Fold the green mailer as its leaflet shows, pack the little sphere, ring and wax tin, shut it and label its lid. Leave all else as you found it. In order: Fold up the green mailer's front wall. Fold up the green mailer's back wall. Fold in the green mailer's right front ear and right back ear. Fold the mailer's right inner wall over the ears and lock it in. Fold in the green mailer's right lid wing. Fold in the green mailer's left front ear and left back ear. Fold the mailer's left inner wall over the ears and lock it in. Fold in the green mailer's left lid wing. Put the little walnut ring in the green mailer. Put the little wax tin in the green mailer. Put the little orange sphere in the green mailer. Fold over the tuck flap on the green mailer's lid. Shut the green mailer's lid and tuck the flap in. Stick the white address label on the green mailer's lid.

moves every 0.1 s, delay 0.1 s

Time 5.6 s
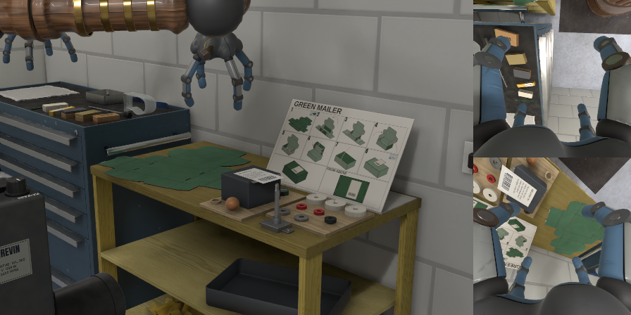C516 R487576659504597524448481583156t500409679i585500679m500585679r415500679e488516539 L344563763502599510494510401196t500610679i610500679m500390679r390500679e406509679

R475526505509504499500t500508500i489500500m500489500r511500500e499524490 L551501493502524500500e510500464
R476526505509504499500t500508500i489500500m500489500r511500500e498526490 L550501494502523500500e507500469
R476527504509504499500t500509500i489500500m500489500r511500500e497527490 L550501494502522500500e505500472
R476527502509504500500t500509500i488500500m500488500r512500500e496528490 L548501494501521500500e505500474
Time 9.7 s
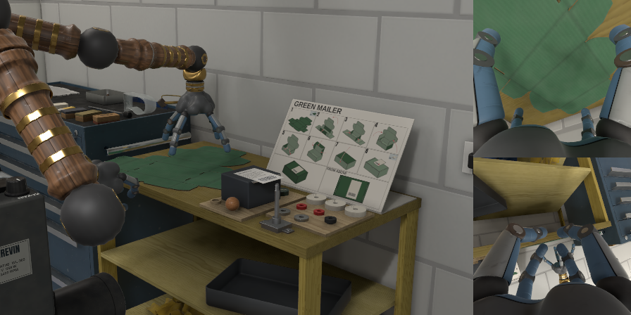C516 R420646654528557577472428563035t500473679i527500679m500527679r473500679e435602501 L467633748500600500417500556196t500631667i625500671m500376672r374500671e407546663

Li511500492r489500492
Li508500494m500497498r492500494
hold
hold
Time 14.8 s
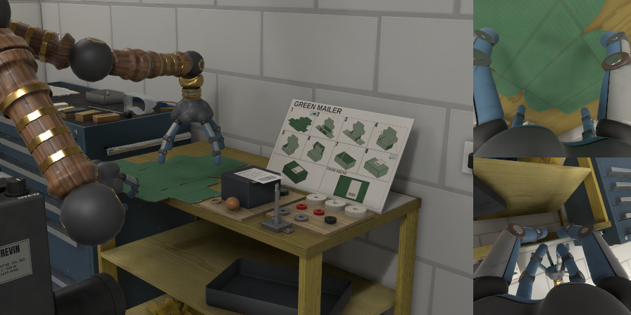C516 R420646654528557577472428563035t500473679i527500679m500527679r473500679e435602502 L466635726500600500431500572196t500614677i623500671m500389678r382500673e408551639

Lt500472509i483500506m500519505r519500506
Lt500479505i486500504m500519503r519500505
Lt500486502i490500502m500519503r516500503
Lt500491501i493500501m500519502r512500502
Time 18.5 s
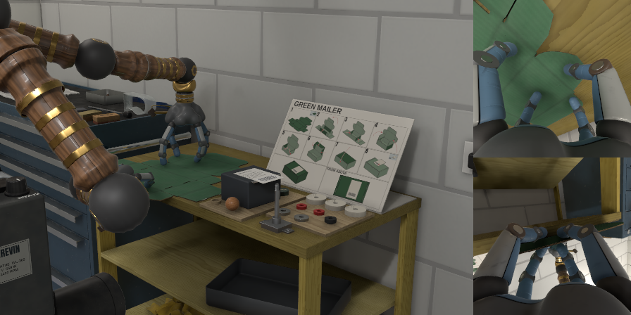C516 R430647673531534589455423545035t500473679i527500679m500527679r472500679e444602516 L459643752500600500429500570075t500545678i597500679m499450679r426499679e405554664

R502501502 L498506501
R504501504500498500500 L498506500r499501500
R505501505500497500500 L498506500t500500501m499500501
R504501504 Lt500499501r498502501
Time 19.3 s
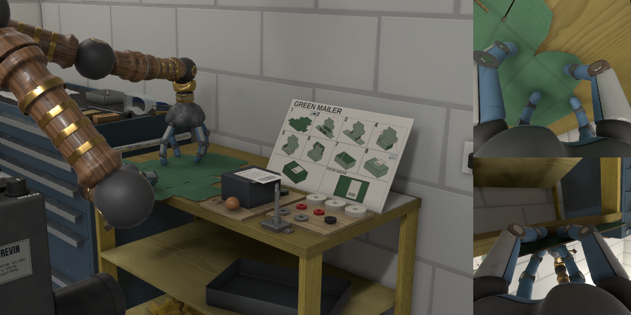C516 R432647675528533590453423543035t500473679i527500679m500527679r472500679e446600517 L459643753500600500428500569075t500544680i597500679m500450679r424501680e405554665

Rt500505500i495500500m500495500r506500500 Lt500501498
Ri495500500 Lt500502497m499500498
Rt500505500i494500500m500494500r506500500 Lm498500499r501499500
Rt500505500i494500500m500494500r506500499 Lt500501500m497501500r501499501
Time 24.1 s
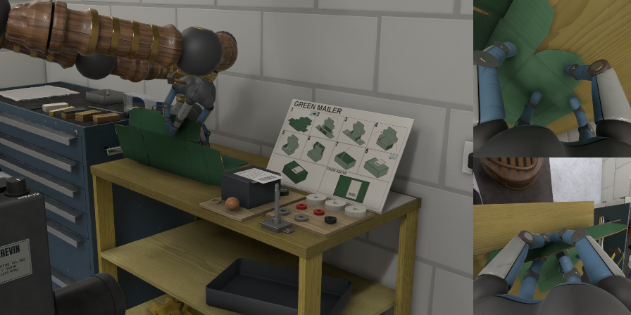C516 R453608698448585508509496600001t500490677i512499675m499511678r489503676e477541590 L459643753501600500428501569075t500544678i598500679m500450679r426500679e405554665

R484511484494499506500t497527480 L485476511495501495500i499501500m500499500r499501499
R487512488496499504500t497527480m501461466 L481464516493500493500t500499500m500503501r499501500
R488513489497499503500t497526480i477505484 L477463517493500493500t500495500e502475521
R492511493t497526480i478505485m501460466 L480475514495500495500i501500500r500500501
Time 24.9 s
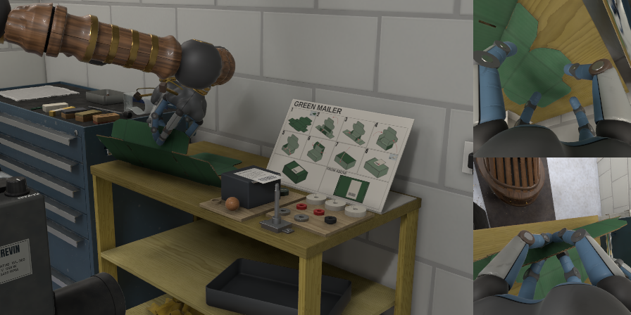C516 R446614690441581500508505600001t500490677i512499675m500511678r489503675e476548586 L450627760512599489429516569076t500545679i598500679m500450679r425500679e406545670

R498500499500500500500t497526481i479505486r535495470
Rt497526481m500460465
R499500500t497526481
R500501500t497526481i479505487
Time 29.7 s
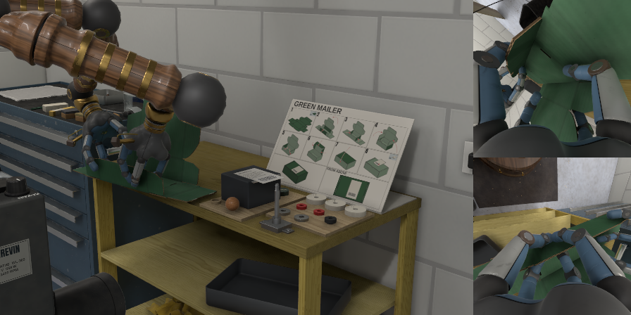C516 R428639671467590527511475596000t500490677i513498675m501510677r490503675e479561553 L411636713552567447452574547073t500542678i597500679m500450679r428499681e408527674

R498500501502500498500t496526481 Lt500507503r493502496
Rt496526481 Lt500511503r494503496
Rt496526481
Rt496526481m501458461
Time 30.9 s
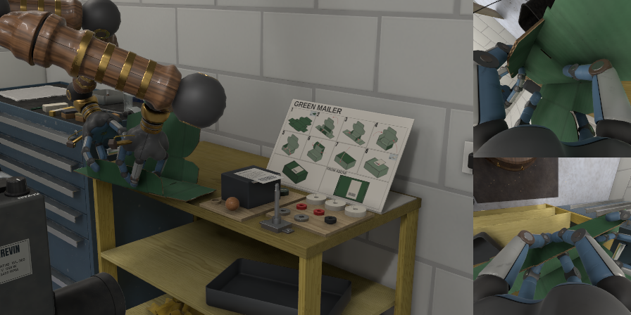C516 R428639671469591529511473596000t500490677i513498676m501510677r490502675e479562552 L411636712553567448453574548073t500543677i591501678m500450679r426500679e408528673

Rt495524483 Lt500503502i499499501
Rt495524483 Lt500504501
Rt495524483 Lt500505501i499498501
Rt495524483i485505491m499457460 Lt500508501i496498501
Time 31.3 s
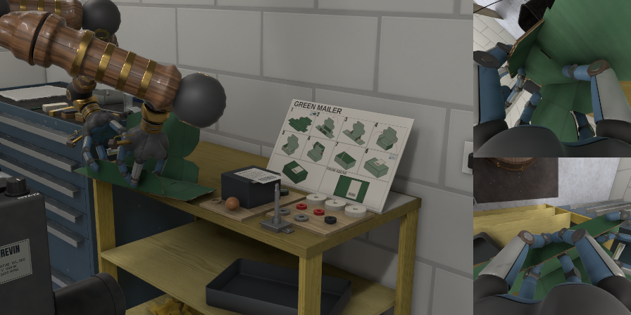C516 R428639671469591529511473596000t500490677i513498676m501510677r490502675e479562552 L411636713553567448453574548072t500541678i592500679m500450679r426500679e408528673

Rt495524483 Lt500511502i494499501
Rt496525483i485505492m500456459r532498474 Lt500514503i493500501
R500500501t495524482m500456458 L501503499 B499500500
R502500501t495524483 L502503500 B498500501
R503499501t495524483i486505492 L504503501t500503502i498500500 B496501501
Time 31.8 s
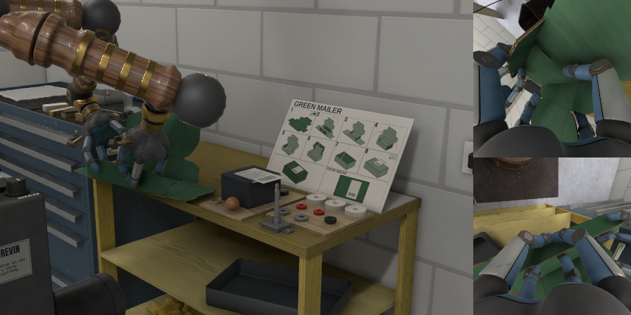C516 R429639672469591529511473596000t500490677i513498676m501510677r490502675e479562552 L412636712553567448453575548073t500542677i591500679m500450679r426500679e408528673

R505499502t495524483e502494503 L506504501t500504503i497500499 B494501501
R507499503t495524483 L508503502500501500500t500506504i495500499 B492501502
R508500503500501500500t495524483m500456457 L510503502t500509505i493500499r504498500 B490502503
R510500504t495524483 L512503502t500513505i492500500 B489502503
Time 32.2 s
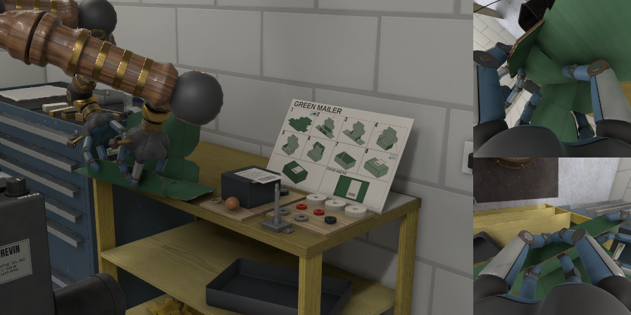C516 R429639671469591529510473596000t500490677i513498676m501510677r490502675e478560552 L411636713553567448453574548072t500541678i591500678m500450679r426499679e406527672

R511500504t495524483 L513503503499502500500t500516504i492501501e499497504 B488502503
R512500505t495524483 L514503504e499497504 B487502503
R514500505t495524483i487505493 L515503504 B486502503
R515500505501501500500t495524483m500455456 L516504504 B485502503
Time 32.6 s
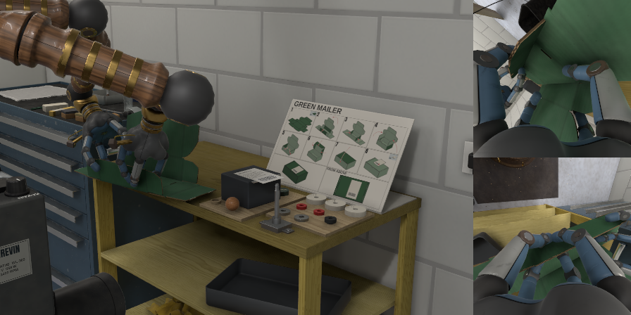C516 R428639671469591529511473596000t500490677i513499676m500510677r490502675e473560551 L411636712553567448453574548072t500541679i590501678m500450679r426499679e400526671

R516500505t495524483 L517504504499501500500 B485503504
R515500505500501499500t495524483 L517504504500502500500 B485503504
R515500505t495524483e501495505 L517504505 B484503504
R515500505500501500500t495524483i488505493e501495504 L517504505499501500500 B484502504
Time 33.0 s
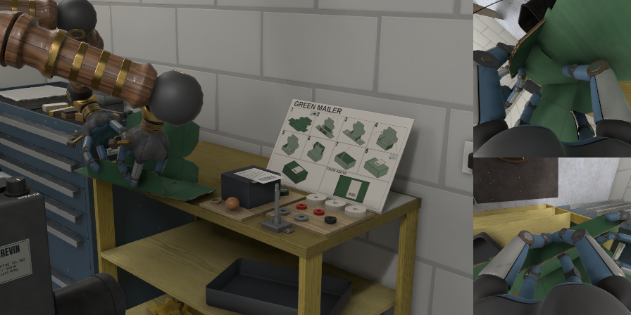C516 R428639671469591529511473596000t500490677i513498676m500510677r490502675e468560550 L411636712553567448453574548072t500541679i590500678m500450679r426499679e393527668

R515500505t495524483m499455455e501495504 L517504505499501500500 B484502504
R515500505t495524484 L516504504 B485502504
R514500504t495523484i488505494 L515504504500501500500 B486503504
R512500504501501499500t495523484 L514504504 B487502503
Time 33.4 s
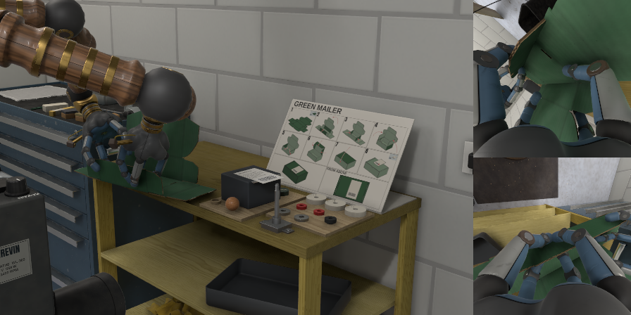C516 R428639671469591529511473596000t500490677i513498676m500510677r490502675e462558549 L411636712553567448453574548073t500542679i590501678m500450679r427499679e386527667

R511500504t495524483m499455454 L513504504499501500500e497501508 B487502503
R510500503t495523483 L512504503 B488502503
R509500503500500500500t495523484m499454454 L510504502 B490502502
R507500503t495523484 L508504502500501500500 B492501502
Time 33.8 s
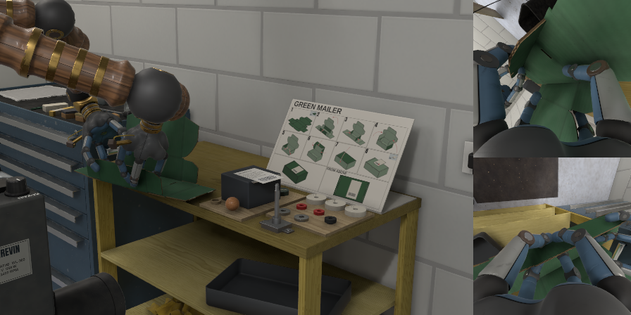C516 R428639671469591529511473596000t500490677i513499676m500510677r490502675e458558548 L411636712553567448453575548073t500542679i590501678m500450679r427499679e379527666

R506500502500501500500t495523484i489505494 L507504501 B493501502
R505500502t495523484m499454453 L505504501 B495501501
Rt495523484 L502504500 B497501501
R500500501t495523484
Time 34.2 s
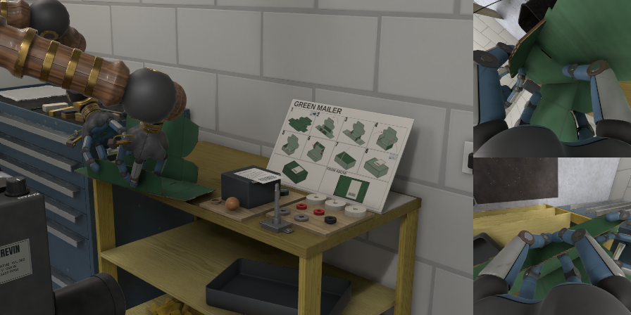C516 R428639671469591529511473596000t500490677i513498676m500510677r490502675e455558548 L411636712553567448453574548073t500542679i590501678m500450679r427499679e376528665

Rt495523484
Rt495523484
Rt495523484i489505495
Rt495523484m498454452
Rt495523484
Rt495523484
Rt495523484
Rt495523484i490505495
Rt495523484
Rt495523484 L499501500500500500500
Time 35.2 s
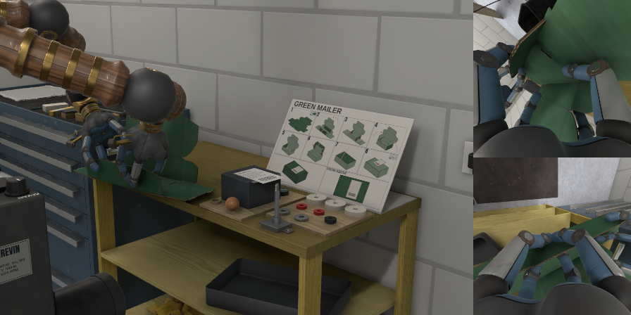C516 R428639672469591529511473596000t500490677i513498676m500510677r490502675e455558548 L411636712553567448453574548073t500542679i590501678m500450679r427499679e376528665

R498501500500501500500t495523484 L499501501
R497501501500503500500t495523484 L500502501500501500500
R497501501500504500500t495523484 L501503502
R497502501500504500500t495523484 L501504502499501501500
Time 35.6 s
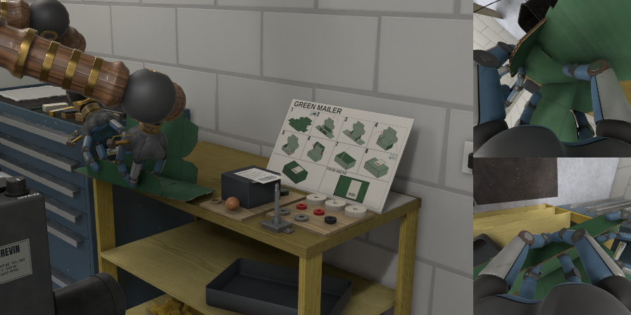C516 R428639672470591530514473595000t500490677i513498676m500510677r490502675e455559548 L411636713553567448453574548074t500543679i590502678m500450679r427500679e376528665

R496502501500504500500t495523484 L501504502499502501500
R496502501500504499500t495523484 L501505502
Rt495523484 L501505501
R499501501500501500500t495522485i488505494m497454453r534497472 Lt500503499i499496501r504498500
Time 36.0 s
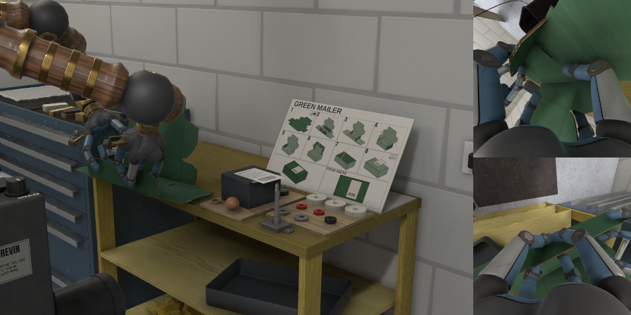C516 R427640672472591531519473594000t500490677i513498676m501510677r490502675e454559547 L412636714551567447454574549074t500543679i590503678m500450679r427498679e375529666

Rt495522485 Li499494502r505498501
Rt495522485i488506494 Lt500504499i498492502r506497501
Rt495527480i483505489m499463469r532498474 Lt500507501i495493502r507497501
R498500500t495527480 Lt500510503i492497502r508497501
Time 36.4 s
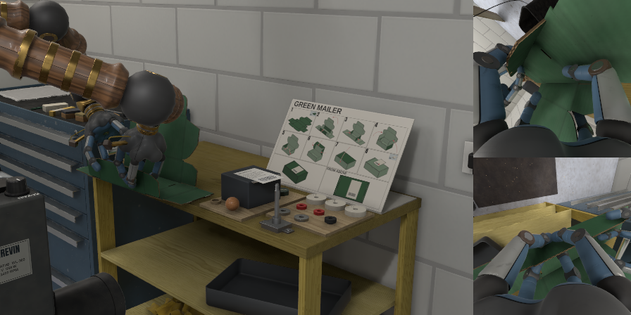C516 R427640672472591531519473594000t500490677i513498676m501509677r490502675e454559547 L412637714551567447454574549072t500541676i592497679m500450679r427496680e375529666

Rt494525482m503458462 Lt500513505i487501501r507505498
Rt494524483i483505490m502459463r536496469 Lt500515506i487506501r506508498
Rt494523483 Lt500515506i487508501r506510498
Rt494523483i484505491 Lt500515506i486509501r508509498
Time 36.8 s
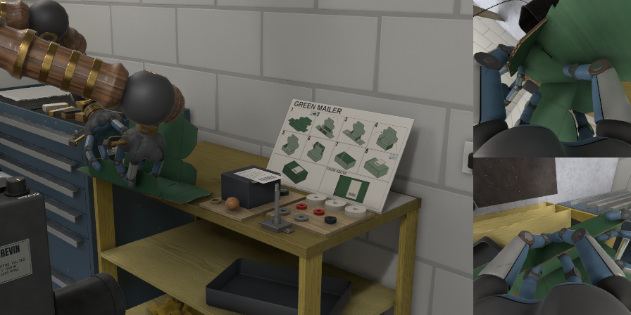C516 R427640672472591532520473594000t500490677i513498675m501510678r490503675e454559547 L412636714552567447454574549075t500544678i590499680m500450679r429501679e375529666

Rt494524484 Li486509500r511505498
Rt494523484 Lr512499498
Rt494523483m501458462 Lt500513502i486506500r514493498
Rt494523483
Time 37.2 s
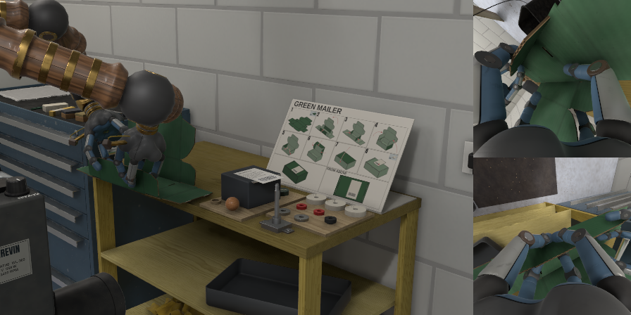C516 R427640672472591532520473594000t500490677i513499676m501510678r490503675e454559548 L412635714551568448453573549075t500544680i589502680m500450679r432505678e375528666

Rt494523484i484506491
Rt494523484
Rt494523484r536496468
Rt494523484
Rt494523484m501458461
Rt497509493i501501499m500474480r519497485
Rt500490500i507500501m500507501r493500501
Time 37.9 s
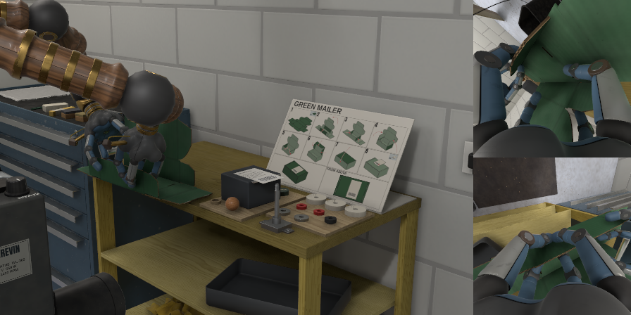C516 R427640672471591531520473594000t500490677i513499676m501510678r490503675e454559548 L412636714551568447453574548075t500544679i589502680m500450679r436502678e375529666

hold
Rt500489500i507502501m500507501r493500501
Rt500489499i507502500m500507500r493500500
Rt500488499i507501500m500507500r491499501
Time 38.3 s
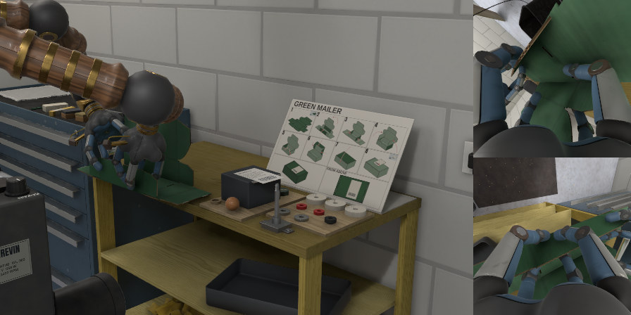C516 R427640672472591532520473594018t500479677i520499676m501516678r483502676e454559547 L412636714551568447453574548075t500544679i586503680m500450679r436501678e375529666

Rt500485501i512500503m499507500r488498503
Rt500482503i515500505m499507500r485498505
Rt500484503i516500506m499507500r485499506
Ri516500504m500507499r485499504
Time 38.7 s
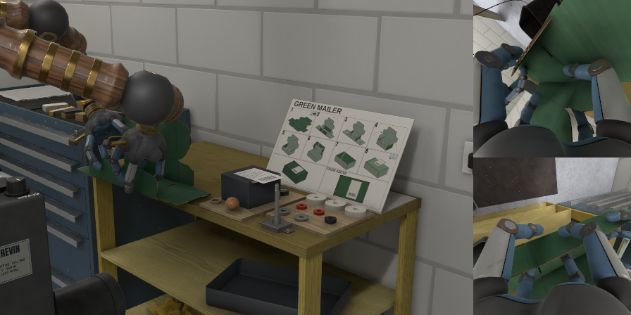C516 R427640672472591532520473594045t500460678i534500679m500524678r469501679e454559547 L412636714551568447453574548075t500544679i585503680m500450679r436501678e375529666

Ri514500502m500507499r485499503
Ri513500501m500508500r484499503
Ri513500501m500510501r483498504
R500501500i514500501m500512502r482498504
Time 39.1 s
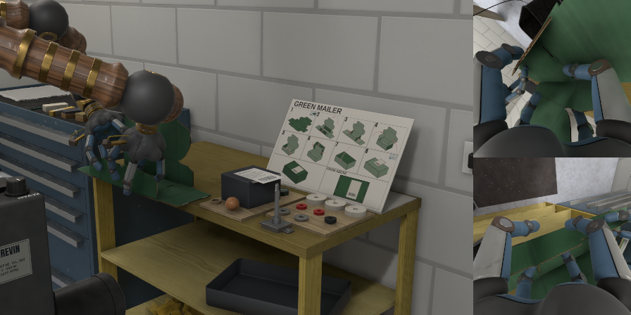C516 R426639672472591532520473594060t500453679i551500683m500533677r461501681e454559547 L412636714551568447453574549075t500544679i585503680m500450679r436501678e375529666

R502494497i514500500m500512502r482498504
R505484494i513500499m500509501r481497503
R508474490501498500500i513500499r482498502e507484490
R511467487502495499500i513500499r487500500e509478486
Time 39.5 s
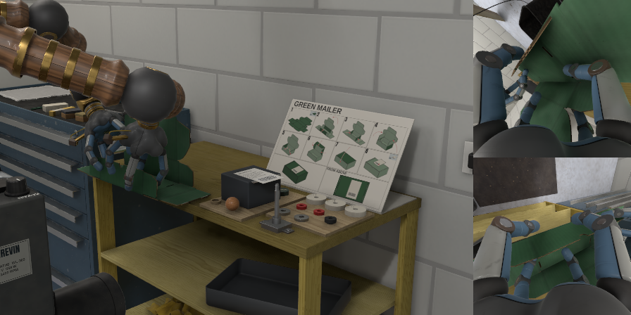C516 R428634671472591532519473594073t500453679i567500683m500546679r443498684e455558546 L412636714551568447453574548074t500544679i585503680m500450679r436501678e375529666

R517461483506487496500i513500498r489502499
R521459480510478494500i513500498r490502498
R528472477511475493500i513500497r490501498
R534488476512476494500r489500498e499501472
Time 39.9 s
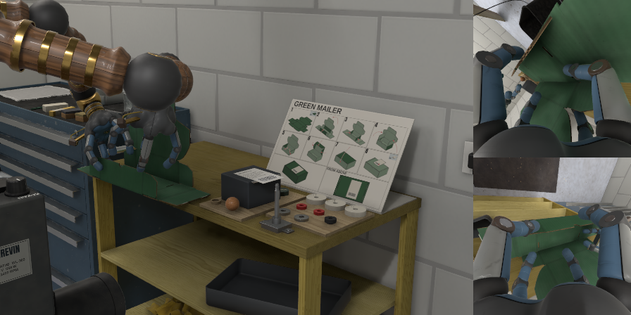C516 R437617663470589535494462592074t500453679i582500681m500547679r430500683e459550535 L412636714551567447453574548075t500544679i585503680m500450679r437501678e375529666

R539497478512478494500r488500498e497506475
R540499483512478493500r488500497e497506484
R533501496511477491500r489500497
R524503510511477489500
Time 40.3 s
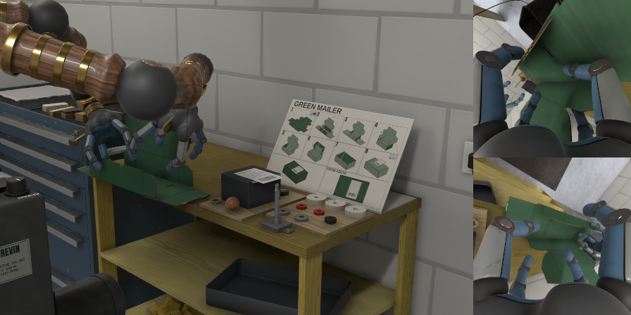C516 R454615654466585540460448576074t500453679i589500679m500547679r416500681e458552524 L412636714551568447453574549075t500544679i585504680m500450679r437501678e375529666

R509511519508482491500
R498519523505489493500
R489531523e497511523
R484540521500499498500e495514524
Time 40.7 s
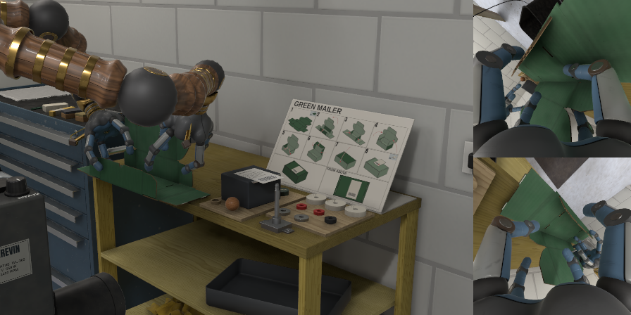C516 R458621662466584541438447558074t500453679i589500679m500547679r411500679e457556531 L412636714551567447453574548075t500544679i585504680m500450679r437501678e375529666

R485536517496500497500e496509527
R489526513492501496500e500496530
R493517508492501497500
R495513504494501498500
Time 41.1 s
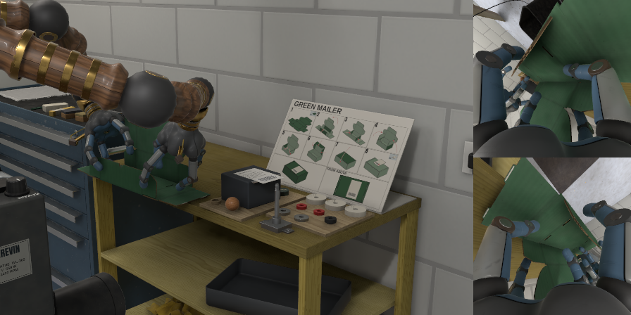C516 R453635669469588535436453561074t500453679i589500679m500547679r411500679e455559541 L412636714551568447453574548075t500544679i585504680m500450679r437501678e375529666

R498510501496501499500
R499507501497500499500
R498504500t500499500
R498503501500500500500t500497500
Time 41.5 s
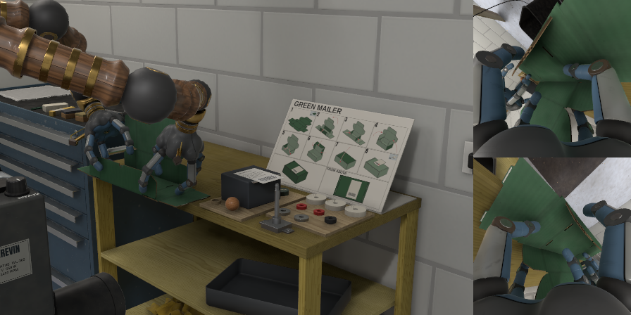C516 R452638669470591530436458564073t500455678i589500679m500547679r411500679e455558546 L412636714551568447453574548075t500544679i584504680m500450679r437501678e375529666

Rt500495501
Rt500493501
Rt500492502 Lt500501500i503500500r495499501
Rt500492503 Li506500500r491498502
Rt500492504 Lt500501500i507501500r490497501
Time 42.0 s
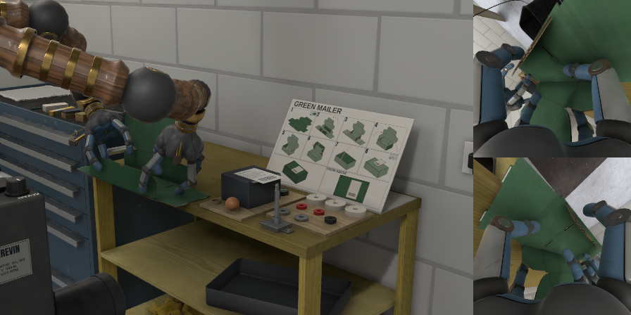C516 R452639669470591530436458565074t500454678i589500679m500547679r411500679e455558547 L412636714551568447453574548075t500544678i585503680m500450679r436501678e375529666

Rt500492504 Lt500503501r494498501
Lt500506502i493504501r504498500
Lt500509503i486505501r512499499
Rt500493502
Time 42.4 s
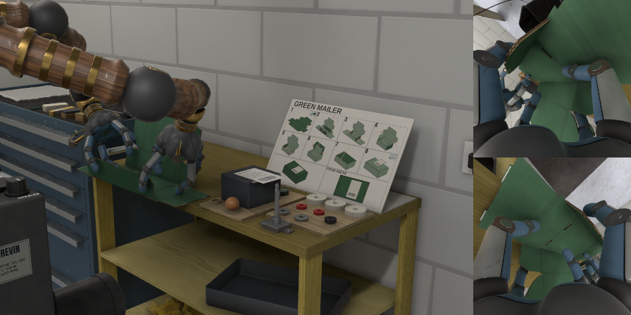C516 R452638669471591530436458565074t500453680i589500679m500547679r411500679e455557547 L412636714552567447453574548072t500541677i594503679m500450679r424500680e375529666

Rt500493501 Lt500505502i491500501r510501499
Rt500493500 Lt500506502i489500500r513501498
Rt500493499 Lt500508503i487500501r514501498
Rt500493499 Lt500511504i485500501r516502498
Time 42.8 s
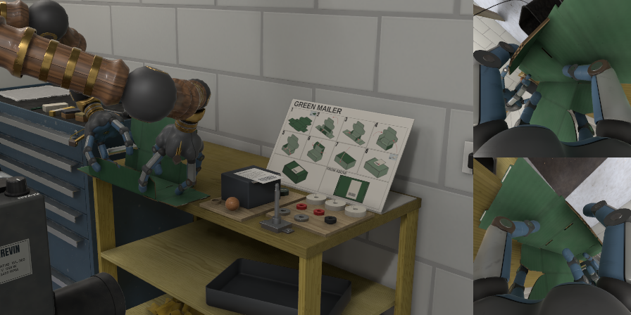C516 R452638669471591530436458565074t500453679i589500679m500547679r411500679e455557547 L412636714551567447453574549073t500542678i590503679m500450679r430500679e375529666

Lt500513504i484501501r515502498
Rt500495502 Lt500515504i485502501r512502499
R499502499t500496504
Rt500497506
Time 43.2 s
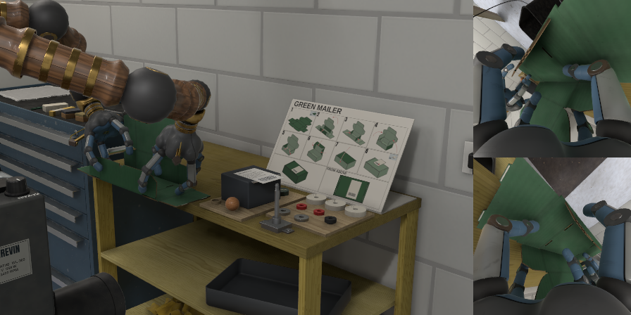C516 R452639670470591530436458564075t500452676i589500679m500547679r411500679e455558547 L412636714551568447453574549074t500543678i583503680m500450679r437500679e375529666

Rt500498506
Rt500496505
Rt500494502 Lt500501500i508500500r494500500
Rt500492499 Lt500502500i511500499r489500499
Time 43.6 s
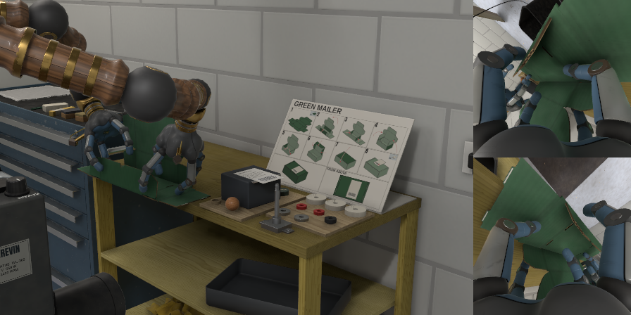C516 R453638669471591530436458565072t500456681i589500679m500547679r411500679e455557547 L412636714551568447453574549074t500544679i582504680m500450679r438501679e375529666

Rt500490496 Li512500499r486500499
Rt500490495 Lt500505501i509501499r491501499
Rt500490495 Lt500508503i501502501r501501500
Rt500492499 Lt500511504i493503502r512501501
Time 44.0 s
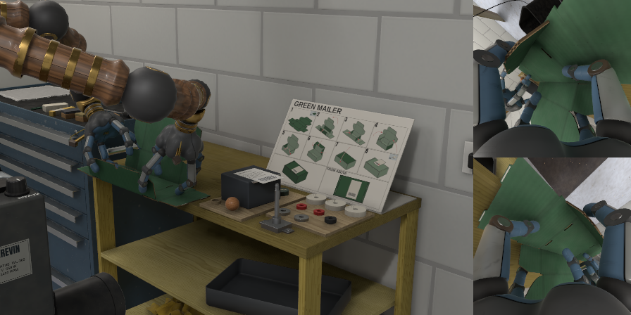C516 R452639670470591530436458565075t500452676i589500679m500547679r411500679e455558547 L412637714551567447453574549072t500541677i597503679m500450679r423501678e375529666

Rt500495504 Lt500514505i484504503r514501501
Rt500504506 Lt500503501i491500501
Lt500505501i490498500
Lt500505501i491496500
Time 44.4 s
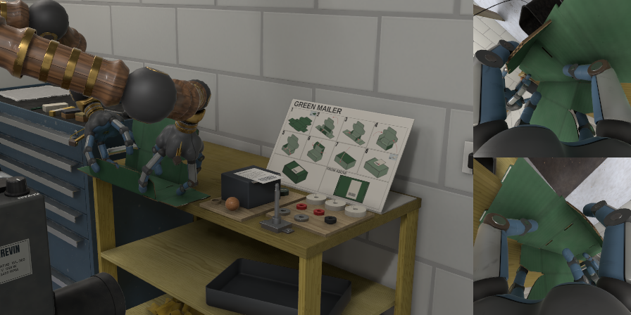C516 R452638669471591530436458565077t500450676i589500679m500547679r411500679e455558547 L412636714552567447453574549074t500543678i593506680m500450679r428502679e375529666

Lt500507502i488496501
Lt500510503i487497501
Lt500512504i487498502
Lt500515505i488499503
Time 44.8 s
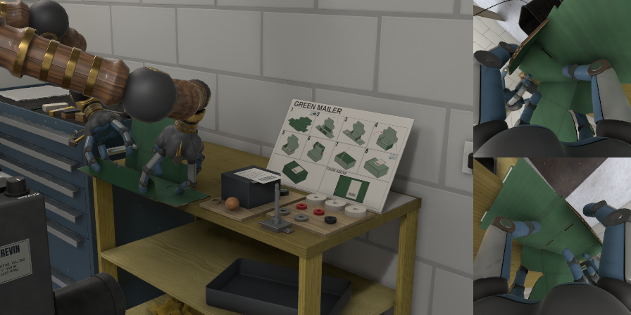C516 R452639669471591530436458565072t500455678i589500679m500547679r411500679e455557547 L412636714552567447454574549073t500542678i589503680m500450679r429501679e375529666

hold
Lt500503501i503501500
Lt500503500i506501498
Lt500504499i507501497r504497499
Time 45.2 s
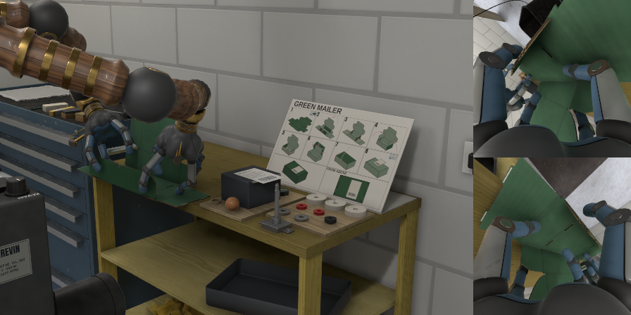C516 R452639669471591530436458565072t500455678i589500679m500547679r411500679e455558547 L412636714551567447454574549074t500543679i587504681m500450679r430502679e375529666

Lt500507500r507496499
Lt500509501i497501499r509495498
Lt500512504i491501501r511496498
Lt500514506i486500503r513496499
